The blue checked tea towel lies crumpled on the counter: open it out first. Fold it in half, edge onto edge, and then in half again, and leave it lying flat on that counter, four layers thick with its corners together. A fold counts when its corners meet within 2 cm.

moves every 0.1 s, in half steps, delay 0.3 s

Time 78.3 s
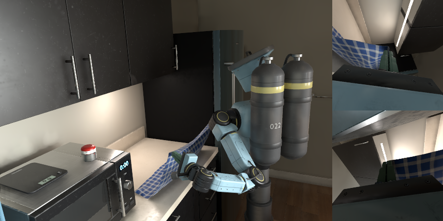C515 R576625664418463544467593518002e688661668 L500625524453484587531405499002e586659515

R503412493512500520500e465478518 L502410491507498515500
R503418493510500518500 L501418494507498515500
R501424494510500516500 L501426494509498514500
R503432495509500514500 L501432496509498512500
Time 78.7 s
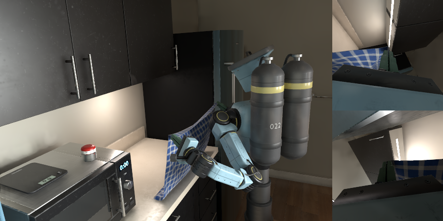C515 R577602662426445538452583527002e681656673 L501601523455473585544410495002e581655510

R504438497509502512500e477476515 L502438498506498511500
R504448499506502511500e478476513 L504448499506500509500
R502458500506502509500 L502458500506500509500
R502468500504502507500 L502468498
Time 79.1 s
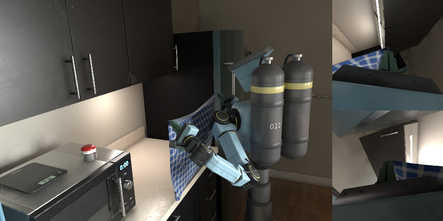C515 R577586661433434534443575532002e674652676 L501586522457465583552415491002e577651506

R502476500503500505500 L502476500503500505500
R502488500
R500496500 L500496500
hold
